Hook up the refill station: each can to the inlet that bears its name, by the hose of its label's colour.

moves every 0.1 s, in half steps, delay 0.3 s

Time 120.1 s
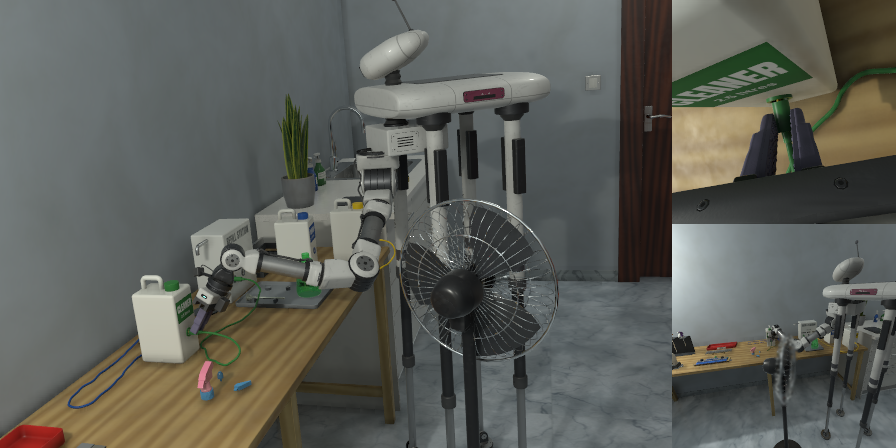C514 R387673681447585497529521593014e502646704

R493500505510500499500
hold
hold
R493500505503500501500
R493502505516500497500
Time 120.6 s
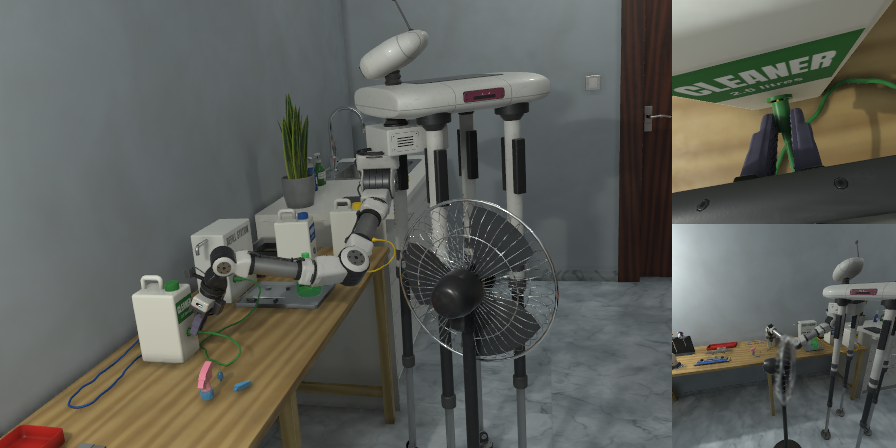C514 R387673681453587514529500596014e497643703

R493502505532500493500
R493502505539500490500
R493502505539500490500
R494502506538500489500
R494500506535498490500
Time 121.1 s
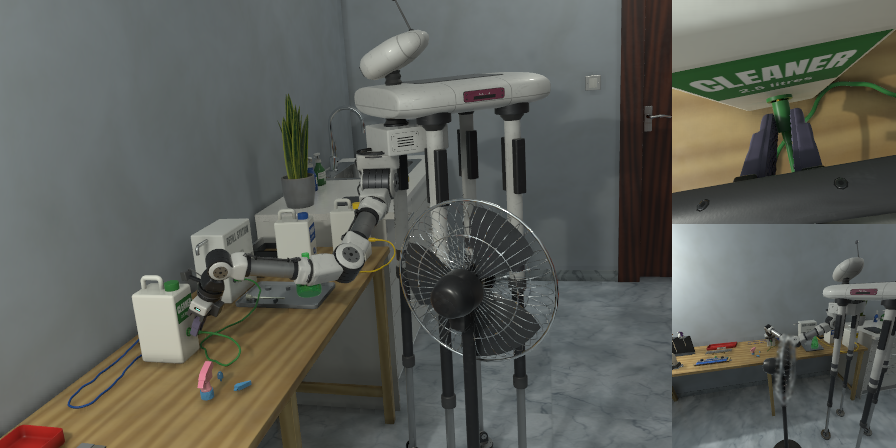C514 R387673681457585530529481594014e492639703

R494500506510498499500
R493502505481500507500
R493502505464502513500
R493502505460502514500
R493502505461500516500
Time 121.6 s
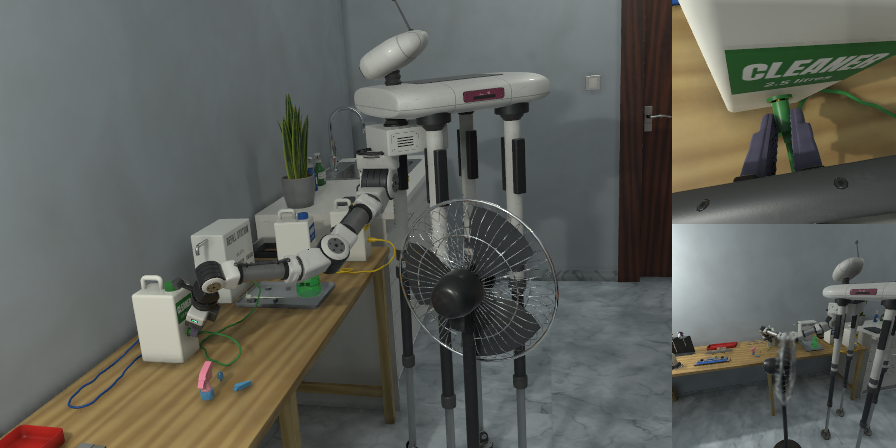C514 R387673681461582541527467591014e486635704

R493502505463502515500
R493502505462502513500
R493500505460502514500
R493502505460502514500
R493502505462502513500
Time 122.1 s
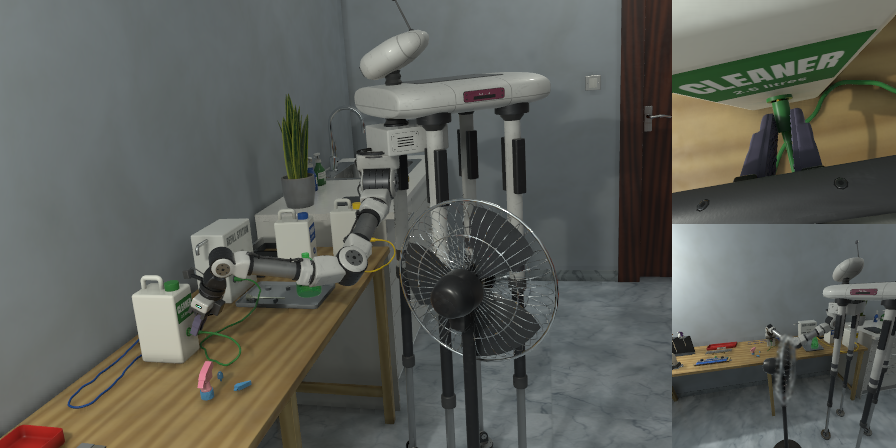C514 R387673681452587511529503596014e498644704

R493502505462502513500
R493500505466502512500
R495500504493504505500
R495502504522504496500
R493502505537502491500
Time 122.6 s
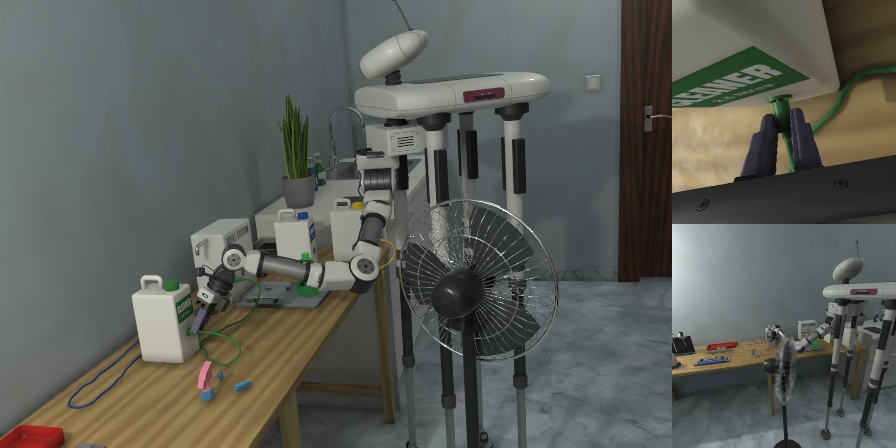C514 R387673681444581482526538589014e505652706

R493500505538500489500
R493500505538500489500
R493502505539500490500
R493502505541498490500
R493502505541498490500
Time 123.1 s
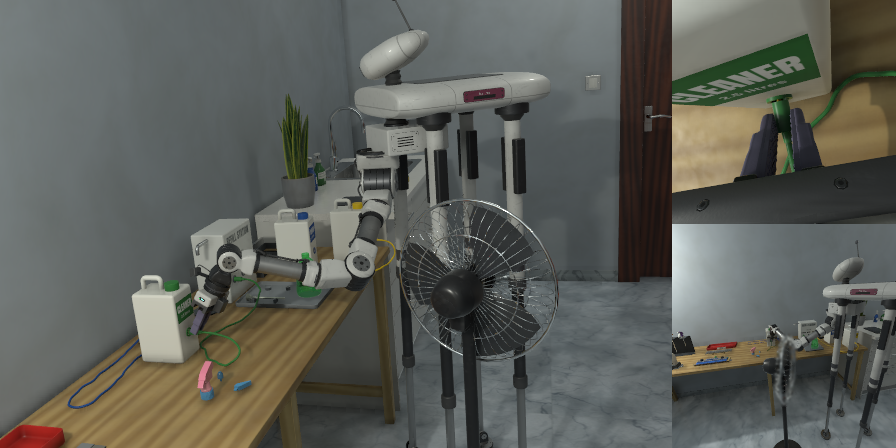C514 R387673681450587505529511595014e499646705

R493502505539500490500
R493502505539500490500
R494500506538500489500
R492500507535498490500
R492500507510498499500
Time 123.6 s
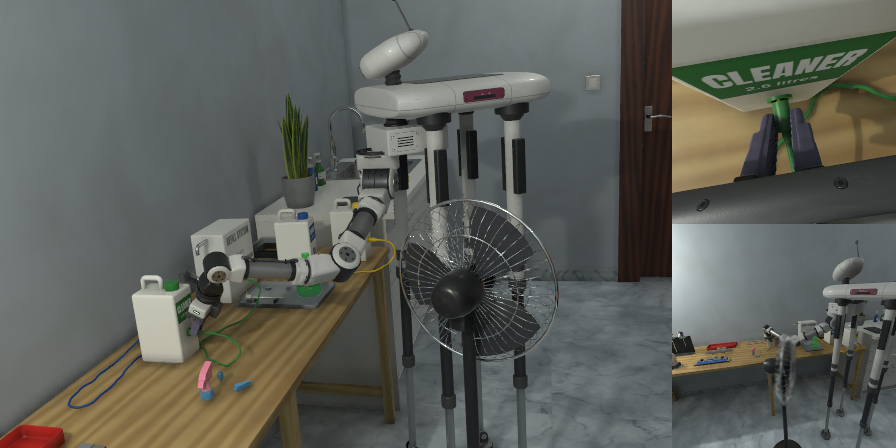C514 R387673681459584536529475592014e489638704

R493502505481500507500
R493502505464500513500
R493502505460502514500
R493502505461502516500
R493502505463502515500
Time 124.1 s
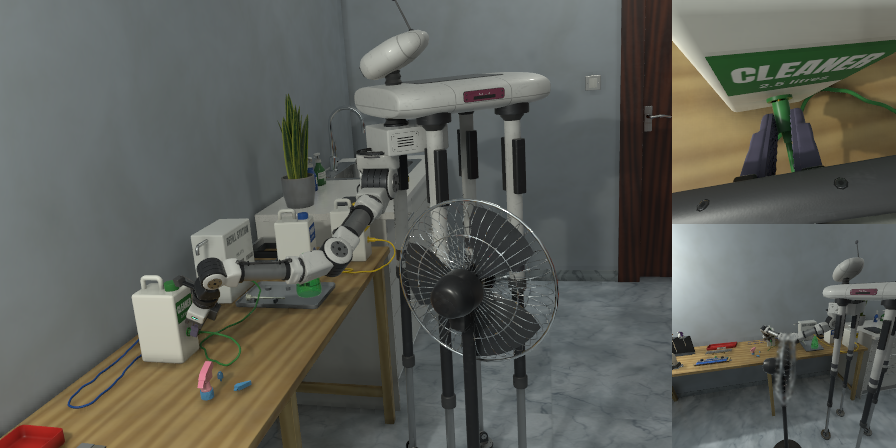C514 R387673681459584535527474593014e488638705

R493502505462502513500
R493502505460502514500
R493502505460502514500
R493502505462502513500
R493502505462502513500
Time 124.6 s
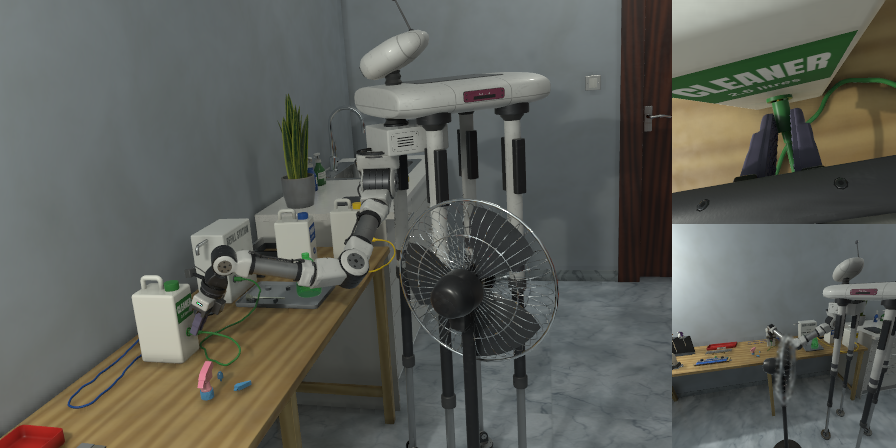C514 R387673681450587505528511595014e499647705

R493500505466502512500
R495500504493502505500
R495502504521502495500
R495502504537502491500
R493502505539502490500
